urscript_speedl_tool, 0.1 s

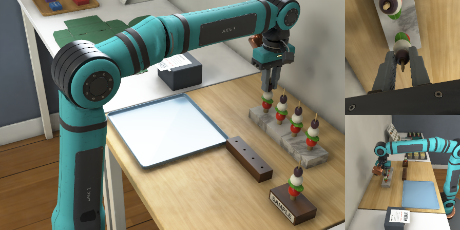R 277 713 1185, 0 100 0, -90 0 -45, 20. Camera 834, 0 57 82, 100 0 0

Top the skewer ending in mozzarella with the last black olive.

speedl(in_tool([0.000, 0.000, 0.000, 0.00, 0.00, 0.00]), a=5)
rq_move(215)
